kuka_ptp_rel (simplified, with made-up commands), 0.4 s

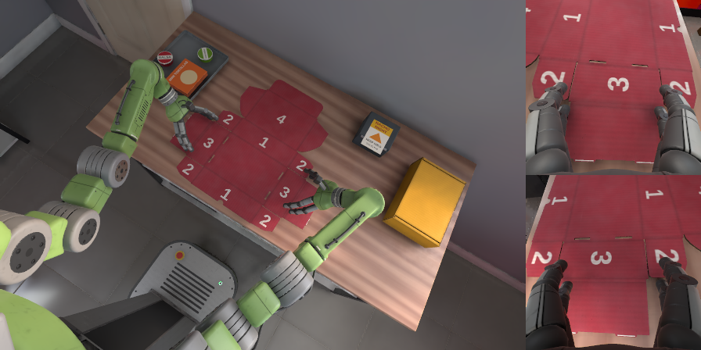R joints 19 23 50 17 88 -132 35, 582 -204 28, -5 66 -75, 100 2 -6, 126, tips 18 -74 147, 18 74 147, -18 75 146, -18 -74 147. L joints 19 18 45 32 94 -138 44, 572 202 28, -3 -67 -74, -100 -2 5, 126, tips 18 74 147, 18 -74 147, -18 -76 146, -18 74 147. Torso joints 681. Base. Camera 276 -172 947, 29 11 -95, 53 -84 7

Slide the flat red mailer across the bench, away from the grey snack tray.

R: PTP_REL {A1 0.13, A2 -1.34, A3 1.65, A4 0.21, A5 0.48, A6 -0.57, A7 0.49}
L: PTP_REL {A1 0.14, A2 -1.29, A3 1.50, A4 0.40, A5 0.67, A6 -0.74, A7 0.70}
L: SET_middle({middle_x 0.0, middle_y 1.4, middle_z 0.3})
SET_base({forward -8.8, left 0.2, turn_left 0.01})
